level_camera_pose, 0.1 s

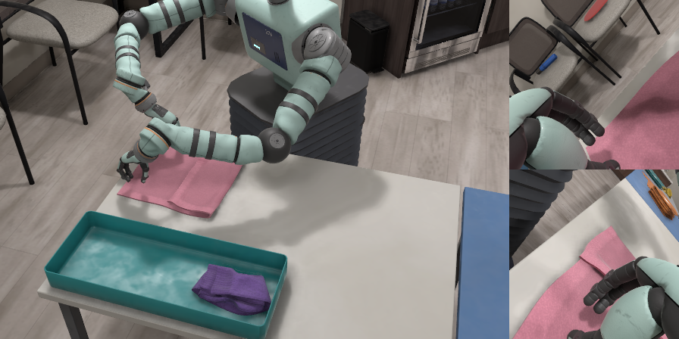R -256 1028 1366, 1 100 0, 94 -1 -35, 29, tips 13 20 104, 18 61 105, 3 63 105. L -323 1027 1183, 1 100 0, 93 -1 -36, 27, tips 13 -21 104, 18 -60 105, 3 -61 105. Base. Camera 1072, 0 64 76, 100 0 0
R436757591501600500594499465029t500500500i500500500m500500500 L419757546501600500593499464027t500500500i500500500m500500500 B500500500

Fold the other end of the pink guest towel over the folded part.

R431760593500600500594500465030t500496500i500502500m500499500 L415760548500600500593500464032t500505501i500499500m500499500
